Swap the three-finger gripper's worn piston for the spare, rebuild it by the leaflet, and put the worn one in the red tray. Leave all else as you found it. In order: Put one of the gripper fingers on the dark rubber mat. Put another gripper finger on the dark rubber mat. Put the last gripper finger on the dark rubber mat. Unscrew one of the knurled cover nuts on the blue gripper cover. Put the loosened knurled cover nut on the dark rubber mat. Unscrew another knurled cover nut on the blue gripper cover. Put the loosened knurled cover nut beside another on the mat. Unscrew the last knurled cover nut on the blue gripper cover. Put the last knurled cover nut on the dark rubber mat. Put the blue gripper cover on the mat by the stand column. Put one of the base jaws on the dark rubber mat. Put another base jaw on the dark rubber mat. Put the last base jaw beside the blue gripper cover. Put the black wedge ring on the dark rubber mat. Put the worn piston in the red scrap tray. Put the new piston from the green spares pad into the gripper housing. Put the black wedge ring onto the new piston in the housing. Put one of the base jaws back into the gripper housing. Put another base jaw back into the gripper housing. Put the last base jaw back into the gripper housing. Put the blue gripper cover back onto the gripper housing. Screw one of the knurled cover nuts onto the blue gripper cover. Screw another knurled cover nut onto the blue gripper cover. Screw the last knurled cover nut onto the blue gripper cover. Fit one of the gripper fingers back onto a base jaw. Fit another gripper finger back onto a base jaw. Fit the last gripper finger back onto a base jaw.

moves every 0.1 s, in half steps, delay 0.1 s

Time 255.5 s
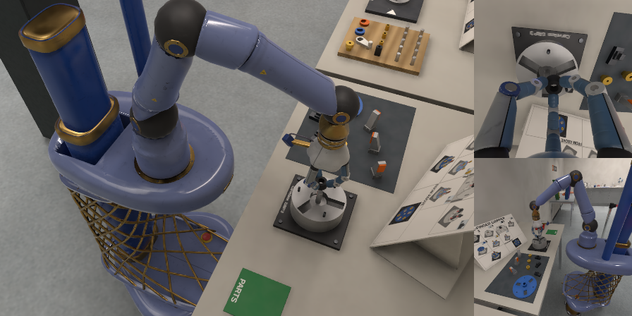C552 R546707397499600501579500561022t500482646i517510646m484510646e475606404

hold
hold
hold
hold
hold
R498500498502500500500
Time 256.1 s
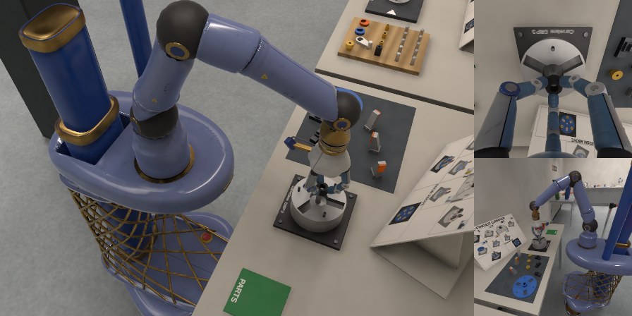C552 R546708396499600500581500559022t500482646i517510646m483510646e476606404

R496502498
R498504498502500500500m513495494
R500504500
R500506500
R500508500
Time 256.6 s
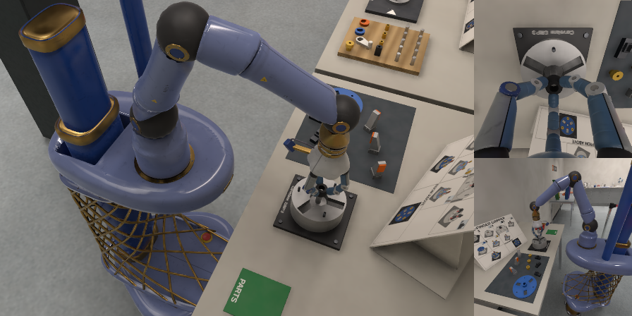C552 R546709395499600502581500559022t500483646i517510646m484511646e476606403

R500510500
R500510500
R498510500
R498510500
R500510500
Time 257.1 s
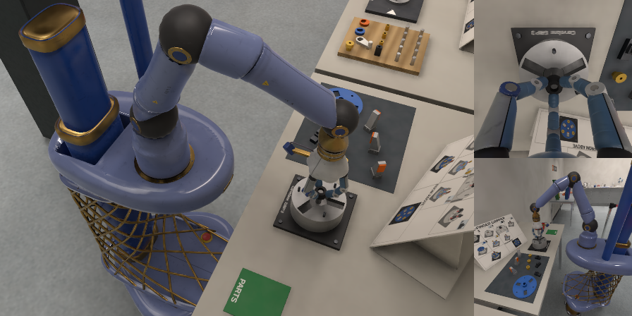C552 R545712395499600502581500559022t500483646i517510646m484511646e477607402

R500510500
R500510500
R500510500
R500510500
R500510500
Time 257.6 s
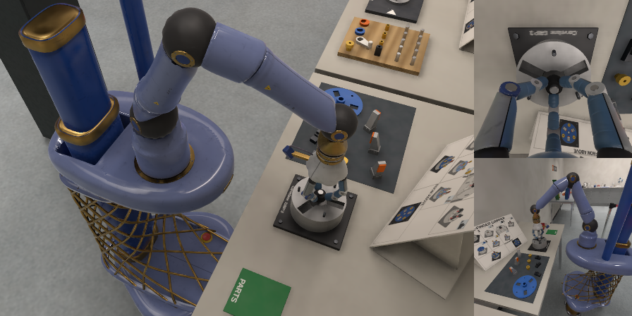C552 R546715395499600502581500559022t500483646i517510646m484511646e478608402

R500510500
R500510500
R500508500
R500508502
R500510502
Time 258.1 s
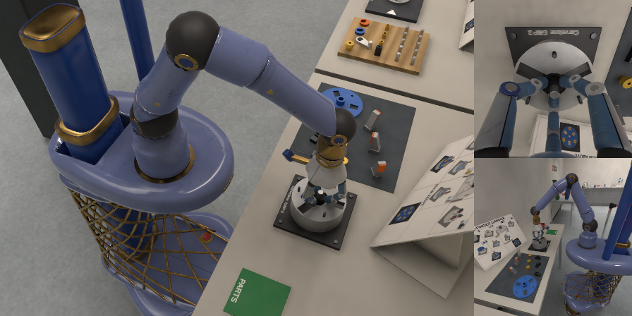C552 R546718395499600502581500559022t500483646i517510646m484511646e480609401

R498510500
R498508500
R500506500
hold
hold
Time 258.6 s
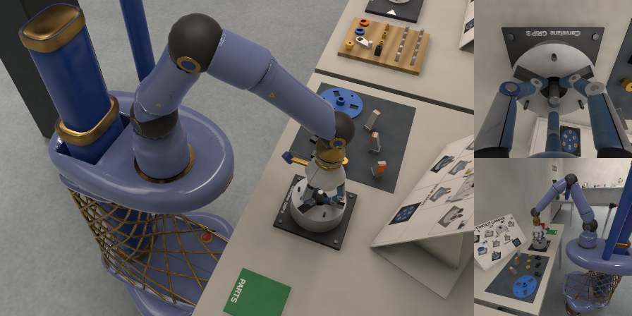C552 R546720395499600502581500559023t500482646i517510647m483511646e480610400

Rt501507497i489495495m510496496
Rt500502499i496498499m503499499
Rt500499500i501500500m499500500
R500500500500502500500t500499500i501501500m499501500
Rt500498500i501501500m499501500
R500496500t500498500i502501500m498501500
R500478500t500496500i503502500m497502500
R500460500t500497500
R500444500t500497500m499500500
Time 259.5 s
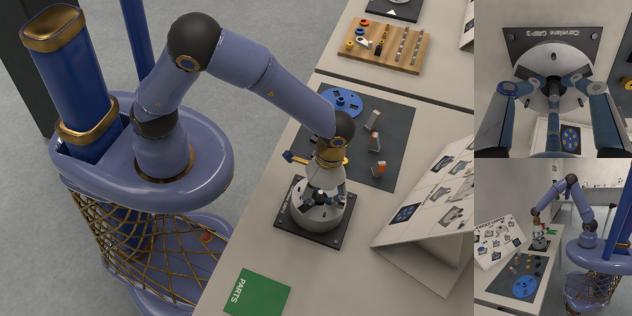C552 R546717395499600502581500558030t500478646i520512647m480513646e478608402

R502438506500496502500t500498500i501500500m499500500
R505446532500476500500e482488514
R510462566500452500500
R514482596500432500500
R519500615500420500500
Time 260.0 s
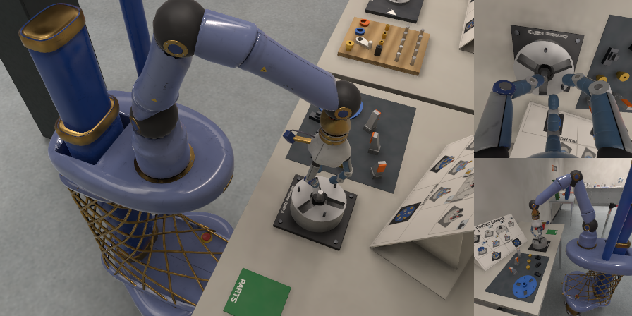C552 R547704403499600501569500573034t500475646i522513647m479513646e474605406

R519512621502416500500
R517520620502414498500
R517524620502414498500
R517526620500416498500
R519532621500416498500
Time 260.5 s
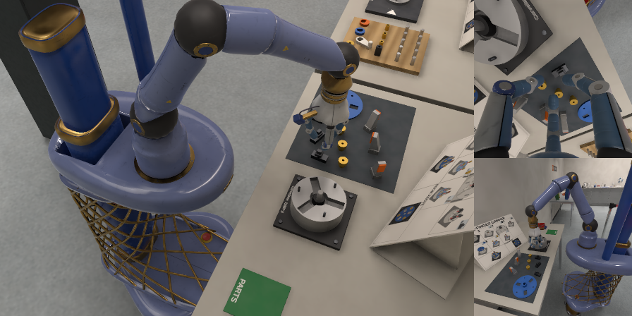C552 R552708435499600500496500600034t500475646i522513647m479513646e484609408

R517536618502416498500
R517540616502418498500
R515542608500424498500
R510540582500444498500
R507534550502466498500
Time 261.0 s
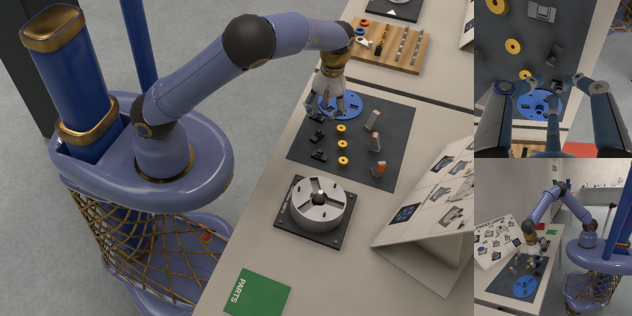C552 R556718467499600499427500568034t500475646i522512647m479513646e504621415

R503520522502482498500
R502508506
hold
hold
hold
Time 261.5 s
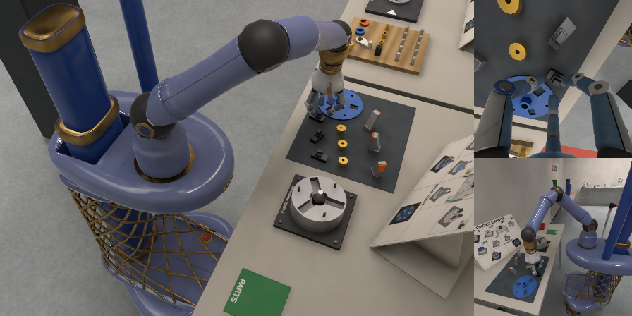C552 R557723474500600500416500555034t500475646i522512647m479513646e509625418

hold
R500512500500502500500
R498526500500504500500
R498530502
R498526502
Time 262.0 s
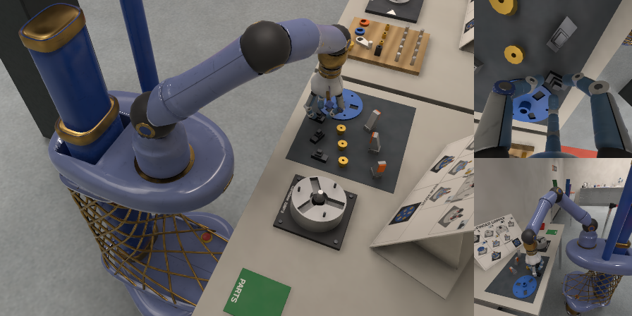C552 R557727474500600500418500557034t500475646i522512647m479513646e511627419

R500516500
hold
hold
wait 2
Ri491495500m508494500
Ri490494500m509494500
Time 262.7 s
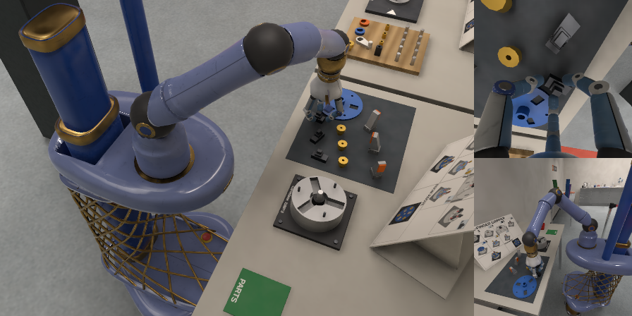C552 R557729474500600500418500557032t500475646i521512647m480512646e511628419

hold
Ri495497499
Ri493496498m504498500
Ri490496496m506497499
Ri487495495m509496498
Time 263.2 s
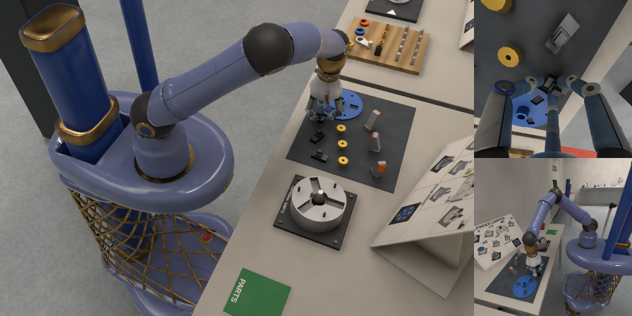C552 R557729474500600500418500557021t500475646i514507648m486507648e511628419

R500500500i486495494m511496497
Ri485496493m513497495
Ri484497492m514498494
hold
hold
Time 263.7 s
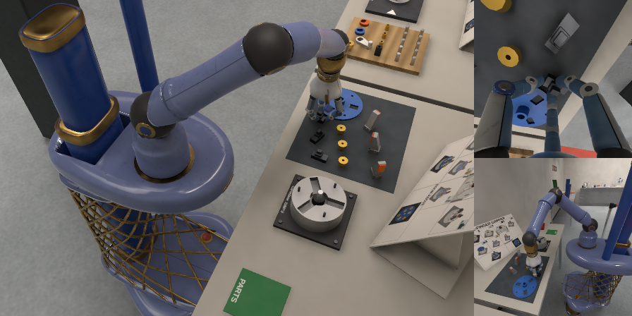C552 R557729474500600500418500557020t500475646i513506647m486506648e511627419

R500480498
R500458492e486486488
R499442466498498502500
R502438436496496502500
R500442412494494504500
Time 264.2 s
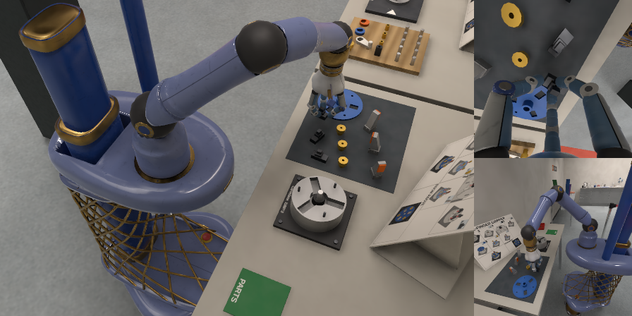C552 R557720469500600499417500556020t500475646i513506647m486505648e508624416

R498452402492492504500
R501460396492492504500
R501464392492494504500
R501470390492494504500
R501474388492492506500
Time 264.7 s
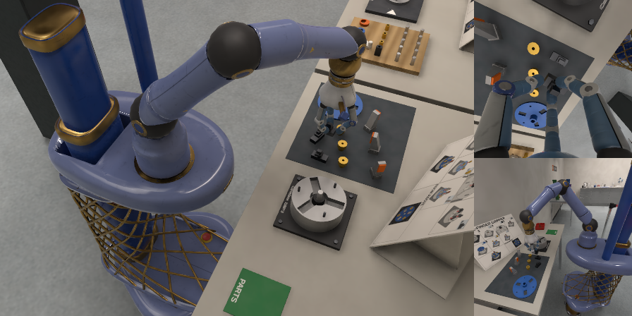C552 R557707438497600492413501550020t500475646i513506647m486505648e494616403

R501478390492492506500
R501482388490492504500e475500465
R499488388490492504500
R499498388492492506500
R501512394492494506500
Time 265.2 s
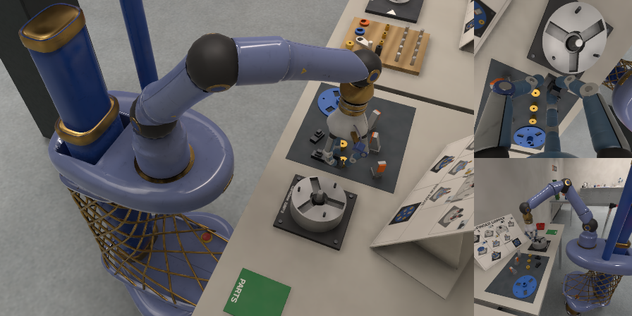C552 R557703407493599485410500543020t500475646i513506647m486505648e487616393

R500526406492494504500
R500538438
R499538472
R500524492
hold
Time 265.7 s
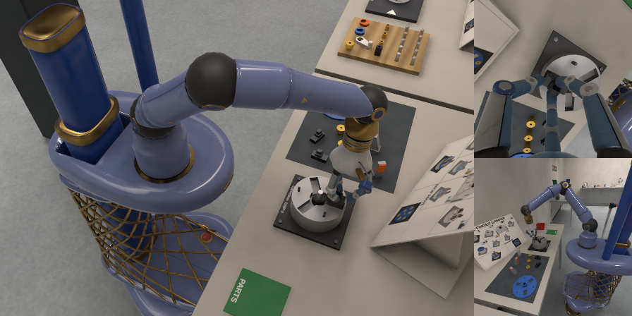C552 R557711392492598481408500540020t500475646i513506647m486505648e487620388

hold
hold
R500500500
R498500500500498500500
R498502498502496500500
R498504498504496498500
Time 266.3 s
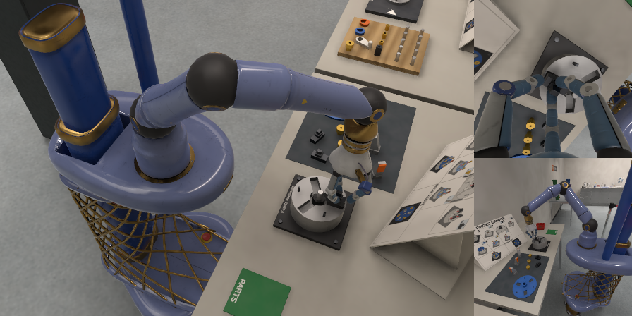C552 R557712392492598481408500539020t500475646i513506647m486505648e488620388

R500506498
R500504500502500500500
R500504500
R500504500
R500504502
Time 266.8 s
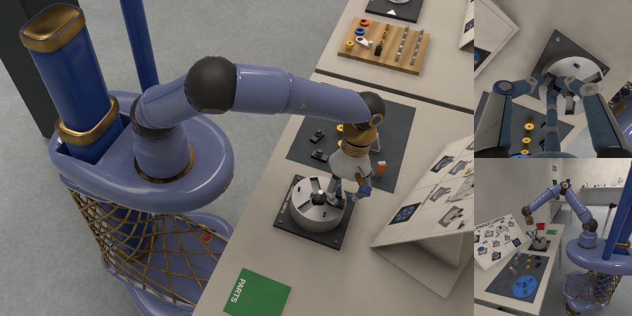C552 R556714392493598483408500538020t500475646i513506647m486505648e487621386

hold
R500502502
hold
R500502500504500498500
R498504500508498494500
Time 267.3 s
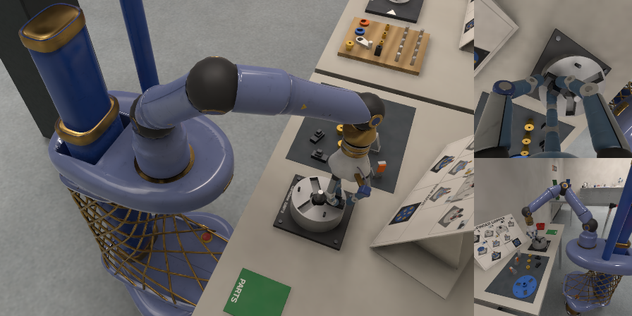C552 R557714392493598483408500538020t500475646i513506647m486505648e488621386

R496504496514498488500
R496504496518500484500
R496504494518500482500
R496504496514500482500
R496502498508500490500
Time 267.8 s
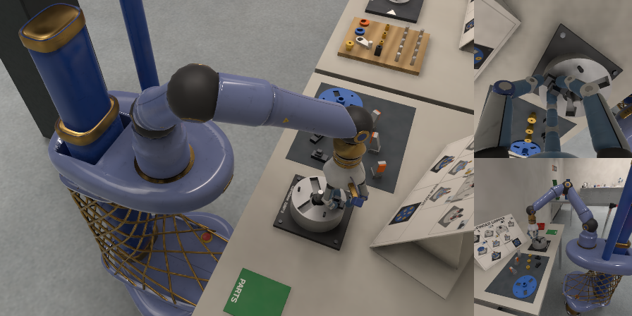C552 R556716391506600497408506538020t500475646i513506647m486505648e480620381

R498500500
hold
hold
Ri509505500m491505500
Ri512507499m488507499
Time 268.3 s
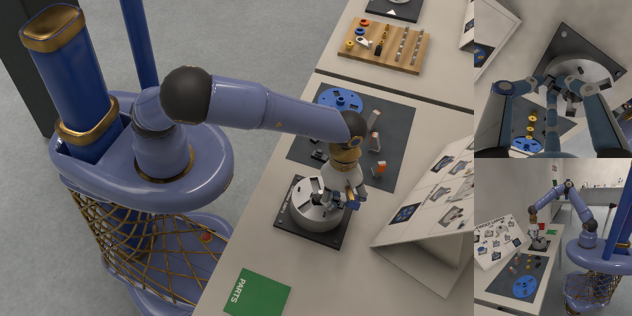C552 R556716391508600499408508538020t500475646i514506647m486505648e477620380

Ri511506498m489506498
R500500500i510506499m491505499
Ri501502500m499502500
Ri498500501m502501501
Ri494498502m504500501
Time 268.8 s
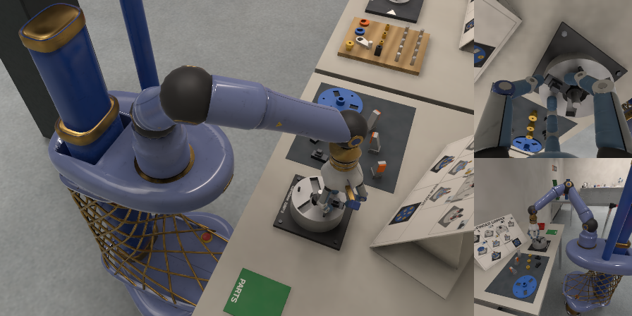C552 R556716391508600499408508538037t500475646i524513646m476513647e477620380

Ri496499501
Ri498499500
hold
hold
R500478500i501501500m500500499
R500456502500506500500
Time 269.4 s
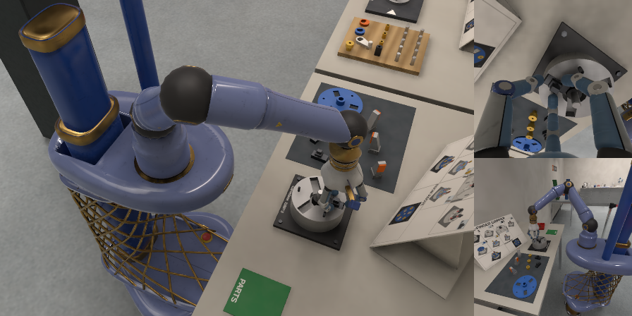C552 R556715391508600499408508538033t500475646i521512647m479512647e477619380

R500452512502528500500
R499460524504554500500
R501474536506578500500e501474540
R499486544508594500500
R499492546510602502500
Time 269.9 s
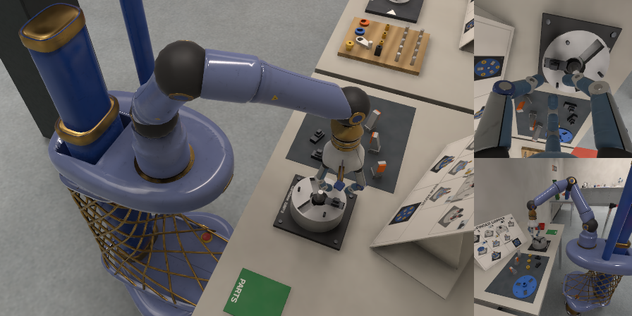C552 R556706399508600499443506582034t500475646i521513647m478512646e476612390

R499496546510604502500
R501500546508602502500
R499500546506602502500
R499502548506602500500
R499504546508602500500
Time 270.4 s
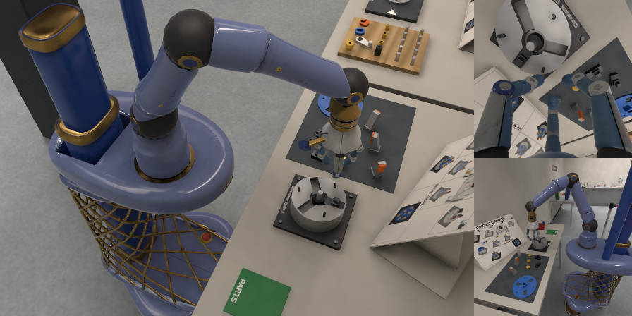C552 R556705412506600499536499593034t500475646i521513647m478512646e479607404

R499506546508604502500
R499508546506604502500
R499508548504602500500
R499510548506602500500
R501510546506602500500e511502524
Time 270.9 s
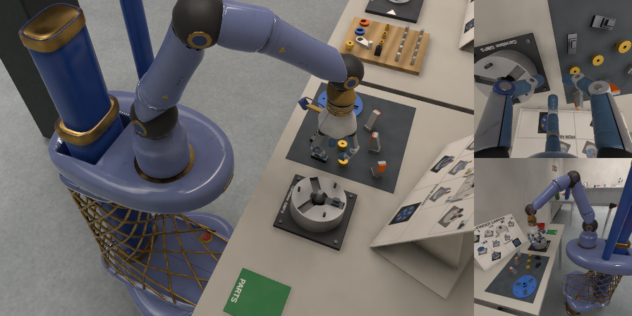C552 R555708425505600500597496522034t500475646i521513647m478512646e482606414

R501510544506602502500e513502522
R499512546504602502500e513502528
R499512548504602500500e511502530
R499514548504604500500
R499514546504602502500
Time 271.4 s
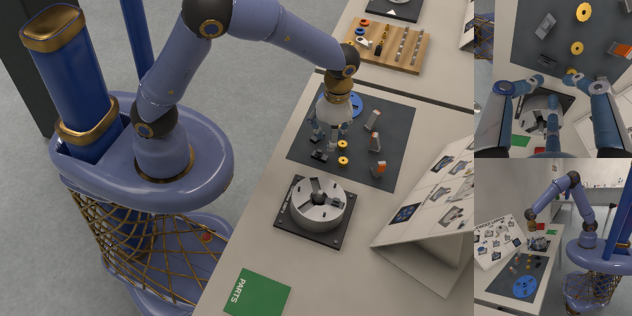C552 R555711438503600500573498431034t500475646i521513647m478512646e486607421

R499516546502604502500
R499518546502602500500
R499518548502602500500
R499518546502602500500
R501522544502602500500
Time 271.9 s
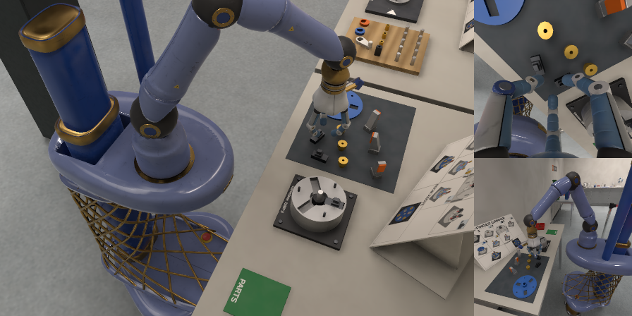C552 R555716449501600500494500400034t500475646i521513647m478512646e489608429

R499526542500596500500
R499526534500574502500
R499524524500552500500
R500514510500526500500
R500504502
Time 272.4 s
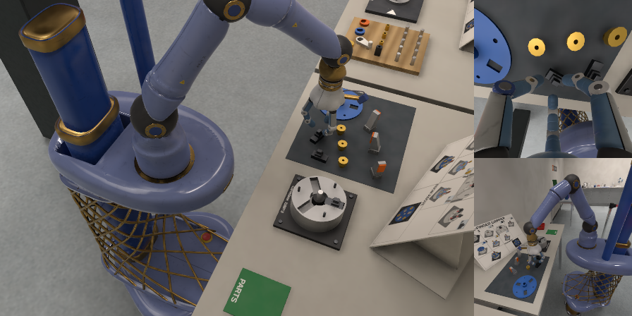C552 R555723459500600499430499428034t500475646i521513647m478512646e493611438

hold
hold
R498512500
R496526500
R498532500e516510494
R498528500e516510494
